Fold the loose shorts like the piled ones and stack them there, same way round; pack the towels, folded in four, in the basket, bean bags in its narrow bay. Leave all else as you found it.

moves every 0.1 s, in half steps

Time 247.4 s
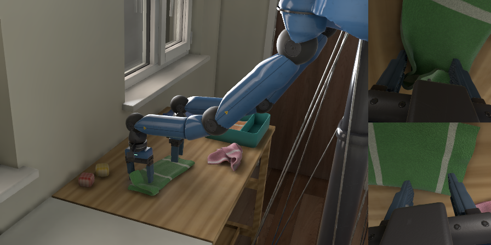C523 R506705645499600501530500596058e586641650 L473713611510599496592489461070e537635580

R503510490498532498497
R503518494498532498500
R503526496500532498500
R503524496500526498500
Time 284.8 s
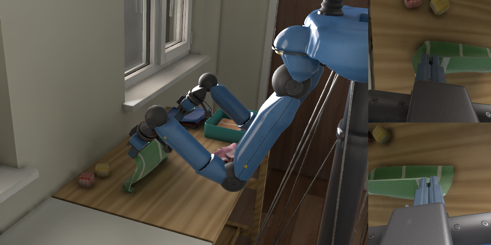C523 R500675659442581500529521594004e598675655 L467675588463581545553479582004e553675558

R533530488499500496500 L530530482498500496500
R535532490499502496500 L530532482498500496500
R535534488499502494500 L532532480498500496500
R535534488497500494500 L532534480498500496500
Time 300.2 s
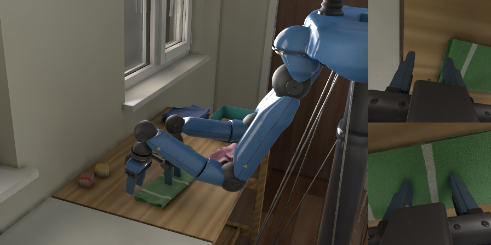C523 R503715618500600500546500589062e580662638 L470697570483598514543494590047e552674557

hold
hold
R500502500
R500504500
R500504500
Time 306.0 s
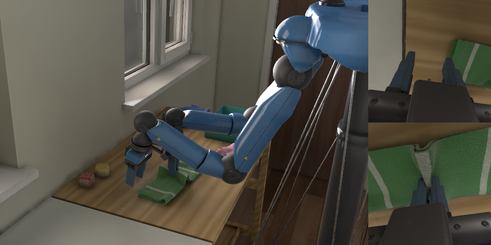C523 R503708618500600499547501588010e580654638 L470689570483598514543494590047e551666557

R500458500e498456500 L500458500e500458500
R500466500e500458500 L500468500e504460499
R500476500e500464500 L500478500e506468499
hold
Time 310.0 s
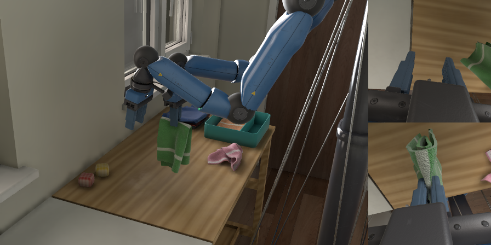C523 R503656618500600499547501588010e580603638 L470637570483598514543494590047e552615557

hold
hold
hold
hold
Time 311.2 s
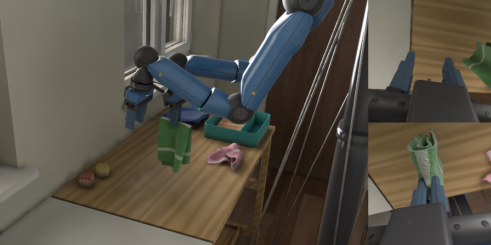C523 R503656618500600499547501588010e580603638 L470637570483598514543494590047e552615557

hold
hold
hold
hold
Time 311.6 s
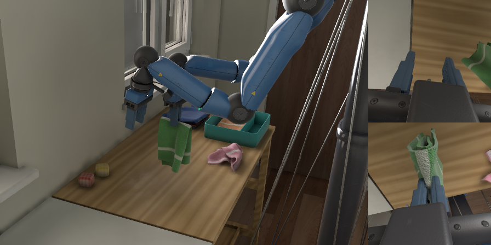C523 R503656618500600499547501588010e580603638 L470637570483598514543494590047e552615557

hold
hold
hold
hold
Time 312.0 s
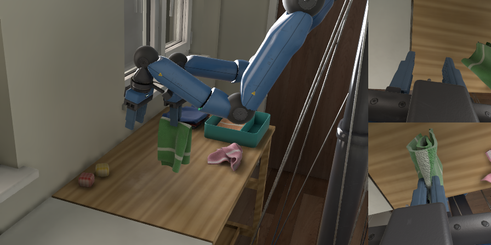C523 R503656618500600499547501588010e580603638 L470637570483598514543494590047e552615557

hold
hold
hold
hold
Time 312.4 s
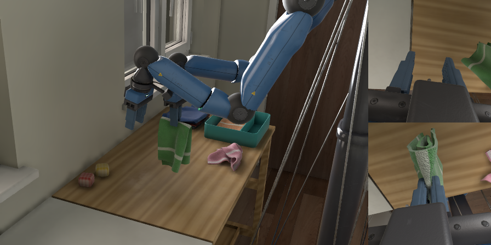C523 R503656618500600499547501588010e580603638 L470637570483598514543494590047e552615557

hold
hold
hold
R498498502
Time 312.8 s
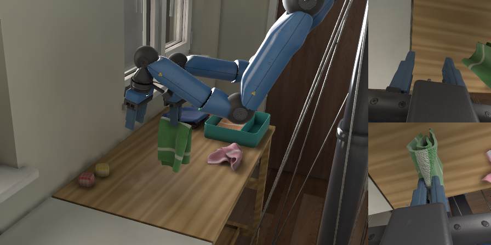C523 R503656618500600499547501588010e580603638 L470637570483598514543494590047e552615557

R492492515
R484484534
R477478557502498500500
R473472574
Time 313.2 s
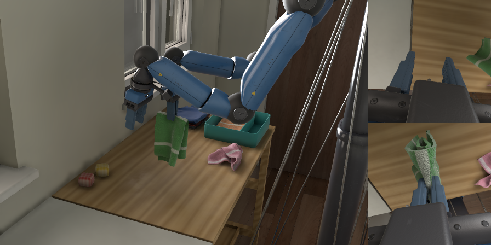C523 R499653627500600500546500589010e578601641 L470637570483598514543494590047e552615557

R476472580
R482478579500498500500
R488482580
R494486581502498500500
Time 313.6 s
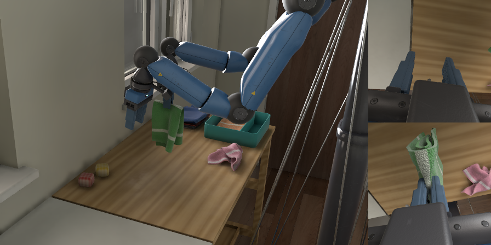C523 R495648645500600500545500589010e574599648 L470637570483598514543494590047e552615557

R498488583
R503490584500498500500
R507492588500498500500
R511494589502498500500
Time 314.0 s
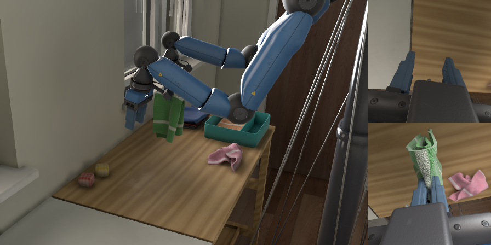C523 R496646664500600500544500590010e574599656 L470637570483598514543494590047e552615557

R515494587502498500500
R523496584500498500500
R530496581500498500500
R534498578
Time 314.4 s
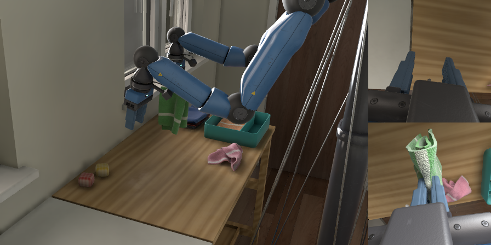C523 R501645683500600500543500590010e577601664 L470637570483598514543494590047e552615557

R536500578
R538500578
R538498578502498500500
R538500578
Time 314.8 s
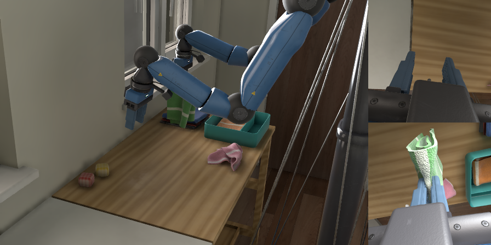C523 R509646700500600500542500591010e582603671 L470637570483598514543494590047e552615557

R538498578500498498500
R536498578
R536498578
R538500578502498500500
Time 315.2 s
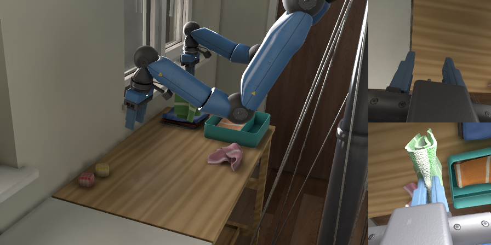C523 R517646718500600500541500591010e585603679 L470637570483598514543494590047e552615557

R540500574
R543498571
R551498570
R557500565
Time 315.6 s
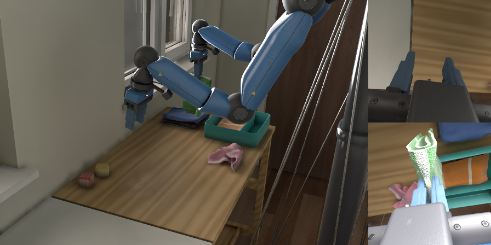C523 R528646733500600500541500591010e589603685 L470637570483598514543494590047e552615557

R560502563500498500500
R564502560
R566502560
R568502556
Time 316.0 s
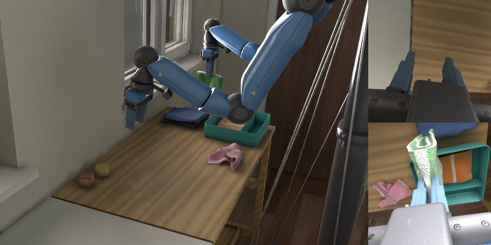C523 R542646747500600500540500592010e596604691 L470637570483598514543494590047e552615557

R567502554
R567502554502498500500
R567502554
R569504550
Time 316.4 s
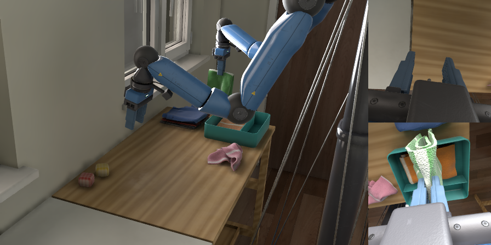C523 R557647759500600500539500592010e602605695 L470637570483598514543494590047e552615557

R571504547
R572504545
R574506545
R574506541
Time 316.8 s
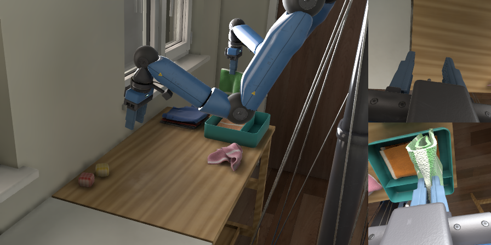C523 R573649769500600500539500592010e609605699 L470637570483598514543494590047e552615557

R562504530
R545502521
R524500511
hold
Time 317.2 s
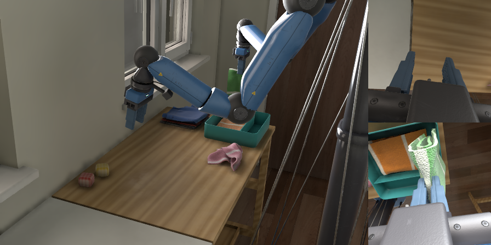C523 R581649773500600501539499592010e613605701 L470637570483598514543495590047e552615557

hold
hold
hold
hold
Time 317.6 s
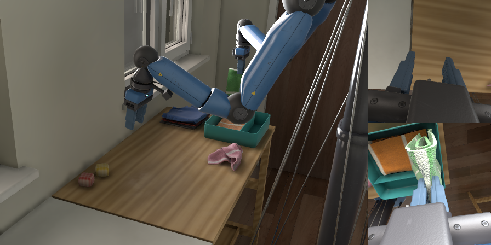C523 R581649773500600501539499592010e613605701 L470637570483598514543494590047e552615557

hold
hold
hold
hold
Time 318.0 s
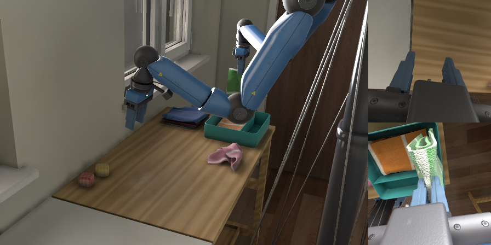C523 R581649773500600501539499592010e613605701 L470637570483598514543495590047e552615557

hold
hold
hold
hold
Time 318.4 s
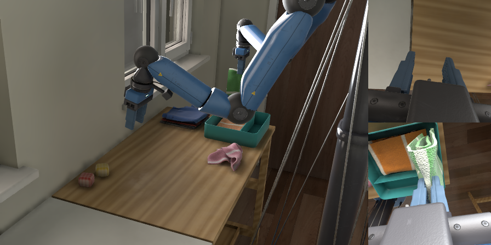C523 R581649773500600501539499592010e613605701 L470637570483598514543494590047e552615557

hold
hold
hold
hold
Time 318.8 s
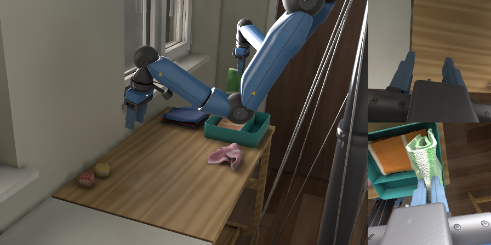C523 R581649773500600501539499592010e613605701 L470637570483598514543494590047e552615557

hold
hold
hold
hold
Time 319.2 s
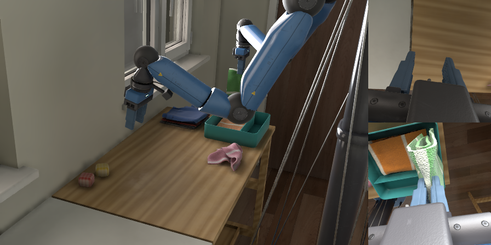C523 R581649773500600501539499592010e613605701 L470637570483598514543494590047e552615557

hold
hold
hold
hold
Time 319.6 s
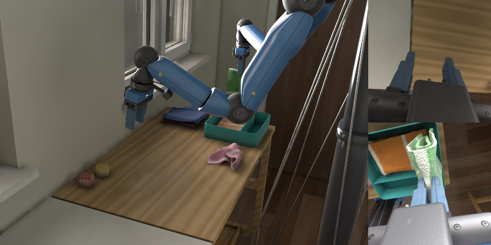C523 R581649773500600501539499592010e613605701 L470637570483598514543494590047e552615557

hold
hold
hold
hold
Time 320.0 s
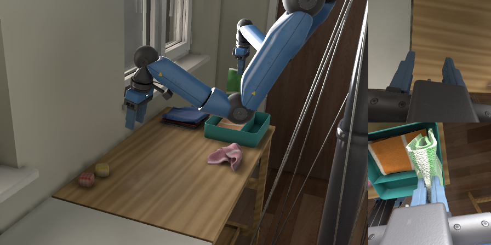C523 R581649773500600501539499592010e613605701 L470637570483598514543494590047e552615557

hold
R500510500
R502522502
R502534502
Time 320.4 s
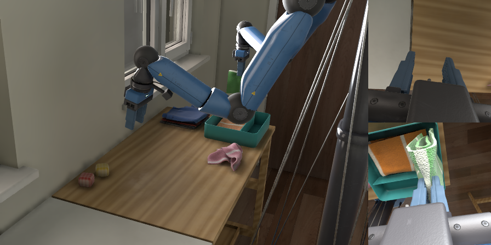C523 R581652773500600501539499592010e613605701 L470637570483598514543494590047e552615557

R502542502
R500544500
R500544498502500500500
R497544492504500498500
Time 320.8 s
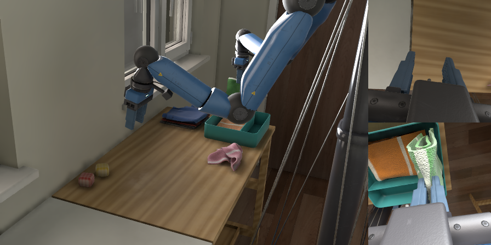C523 R581662773501600501540499592010e613606700 L470637570483598514543495590047e552615557

R494542487508500497500
R494540483508498497500
R492538481508498497500
R491538479508500497500
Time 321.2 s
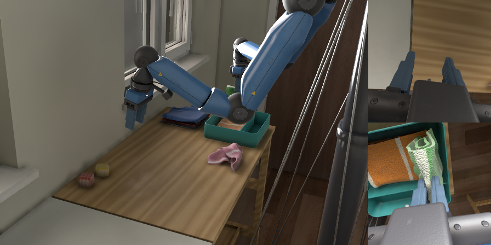C523 R579672769503600506539493592010e613609695 L470637570483598514543494590047e552615557

R491536477508500497500
R489536473506500499500
R488534471506500499500
R488532471506500497500
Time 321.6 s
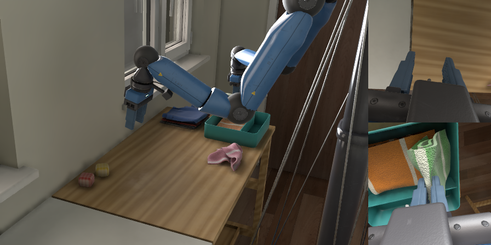C523 R577680763505599511539488591010e614612689 L470637570483598514543495590047e552615557

R488530471506500497500
R488532469506500497500
R488532469508500497500
R486530470
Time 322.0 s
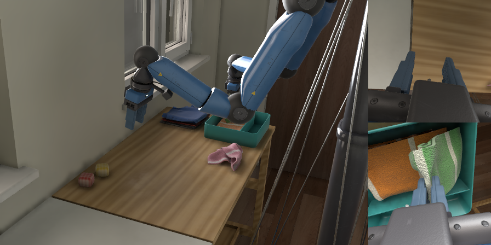C523 R574686758507599515539484591010e614614683 L470637570483598514543495590047e552615557

R486528470506500499500
R488528469508500497500
R486528468506498497500
R486528466506500497500
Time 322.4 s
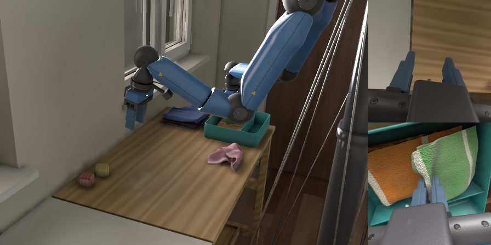C523 R571693750508598519538479590010e614616678 L470637570483598514543495590047e552615557

R486526466506500499500
R486524466504500499500
R486524466504500498500
R486522466506500497500
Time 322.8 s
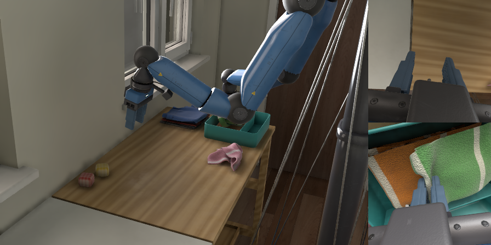C523 R568699742510597523538475589010e614617674 L470637570483598514543495590047e552615557

R486520466
R488516469504500499500
R491512479
R497506488
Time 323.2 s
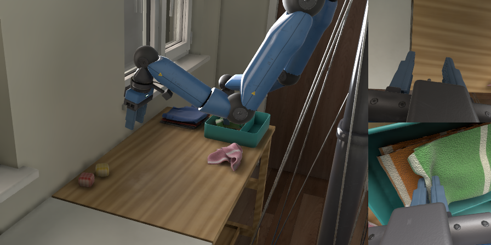C523 R565702737511596526538472588010e614618671 L470637570483598514543494590047e552615557

hold
hold
hold
hold
R497502494507500495500
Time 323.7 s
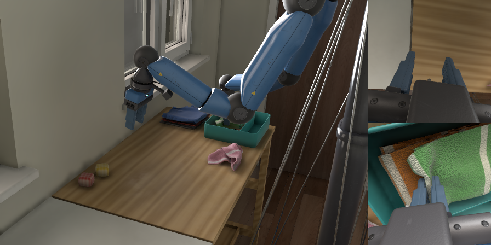C523 R565702736511596526538472588010e614618671 L470637570483598514543495590047e552615557

R495504489515500492500
R494506487517500492500
R495506489515500494500
R497504492510498497500
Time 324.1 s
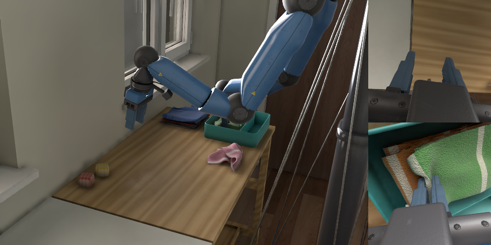C523 R564703734516592536536461584010e613618668 L470637570483598514543494590047e552615557

hold
hold
hold
R500500500500500500510
hold
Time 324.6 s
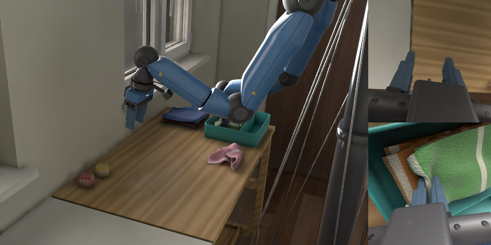C523 R564704734516591537536459584010e614618668 L470637570483598514543495590047e552615557

R500498500
hold
hold
hold
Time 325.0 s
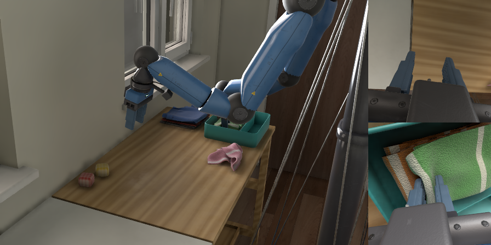C523 R564704734516591537536459584020e614618668 L470637570483598514543494590047e552615557

R500498498500500500518
R499496496
R497494494500500500508
R497492494
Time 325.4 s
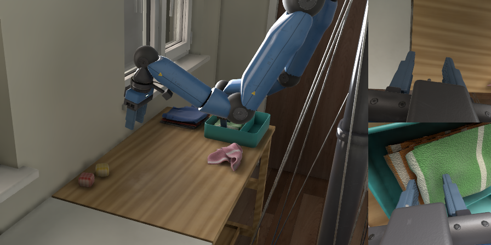C523 R564703733516591537536459584042e614618667 L470637570483598514543494590047e552615557

R497490494
R497486494
R497478492
R497472490498500500500
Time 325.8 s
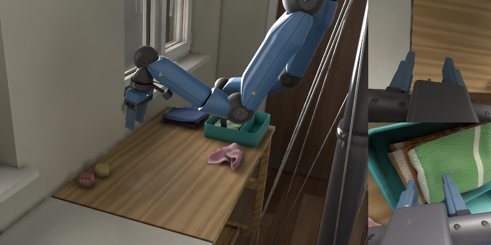C523 R563699731516591537536460584042e615619666 L470637570483598514543494590047e552615557

R497464488494500503500
R494450487490500503500
R495440491490500503500
R494440497490500503500
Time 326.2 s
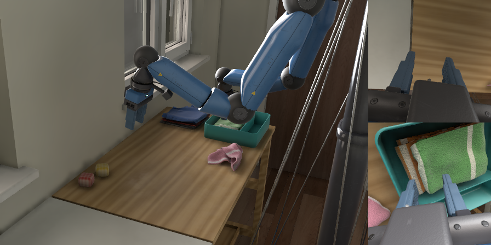C523 R562687729513594531536466587042e618620664 L470637570483598514543494590047e552615557

R492440501492502503500
R487440506492502503500
R481440508492500503500
R475440511492500503500
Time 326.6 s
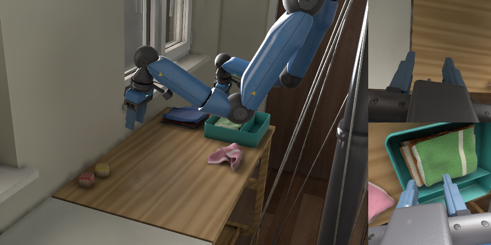C523 R559676730511596526538471588042e616619666 L470637570483598514543494590047e552615557

R475448511494500503500
R479460509496500501500
R487476506496500501500
R494488503
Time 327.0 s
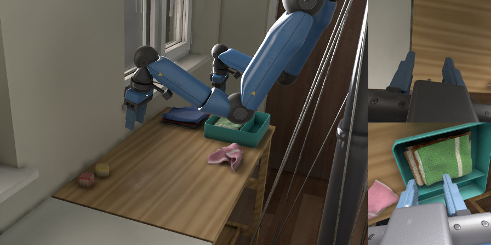C523 R554667732510597523538476589042e612617670 L470637570483598514543494590047e552615557

hold
R502500500
hold
hold
R499502492 L512504515498506500500
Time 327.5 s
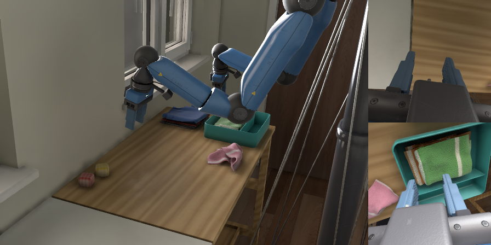C523 R554667731510597522538476589042e612617670 L470637570483598514544495590047e552615557

R498502482498500502500 L524510531496512501500
R499502474494500503500 L536518548494518503500
R498504468494500503500 L548522558492524503500
R498506466494502503500 L554524564492526503500
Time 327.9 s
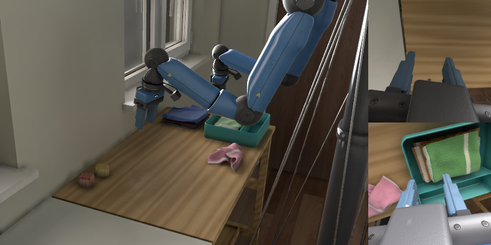C523 R554667726508598520538479590042e613618668 L477641579484598512555499584047e558617560

R498508466494502503500 L554526564494526501500
R498510466494500503500 L554528560492526501500
R496510466494500503500 L554528558492528503500
R496510468494500503500 L555528555494526503500
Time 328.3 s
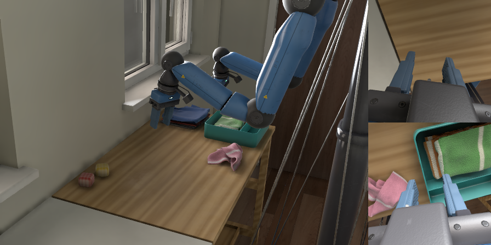C523 R553670718506599515540484590042e615619665 L491648595484598509573506568047e568620562

R498512470494500503500 L555528555494526501500
R500512470494502503500 L557530553494526501500
R498512470494502503503 L559530553494526499500
R498514472494500503500 L559530551496526499500
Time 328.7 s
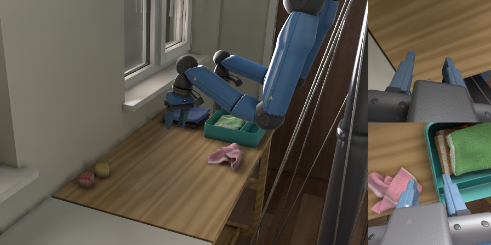C523 R553673711504599511541488591042e617620663 L504654607485599507585509552047e576621562

R501514474494500503500 L561532549496526497500
R501514474494500503500 L564534546496526497500
R499514476 L566534546496526497500
R499516476496500501500 L568534544495526495500
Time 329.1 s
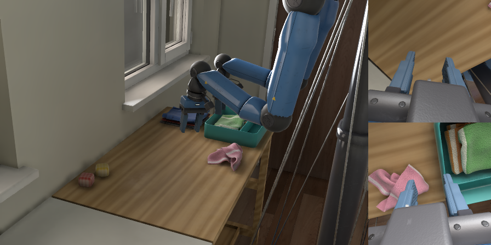C523 R553676706503600508541492591045e620620661 L518662617489599505594509534047e581622561

R501518476496502501500 L568536542497526494500
R501520478496502502500 L568536542498526496500
R501522478 L568538540496526497500
R501522478496500501500 L565538538496526497500
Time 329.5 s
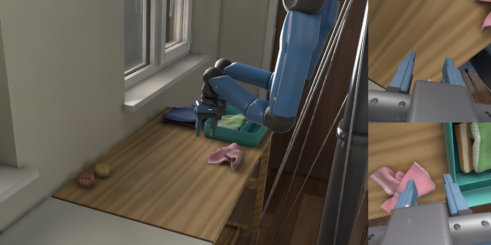C523 R553681701502600505542494591045e621621660 L533670626493600503599507514047e584622560

R501524480496500501500 L565540536498526496500
R502526482498500502500 L565542534498524496500
R501526480498500502500 L563544534497524494500
R501526480496500502500 L561546537497524494500
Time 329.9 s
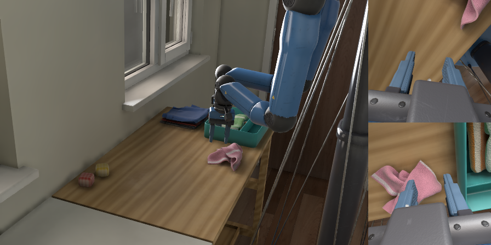C523 R553686696501600503542497591045e623621658 L547680634496600502600504495047e585622561

R502528482 L561550535498524496500
R502530484496502501500 L560552531498522496500
R502530486 L556552529499522494500
R502524488498500502500 L545544522499518496500
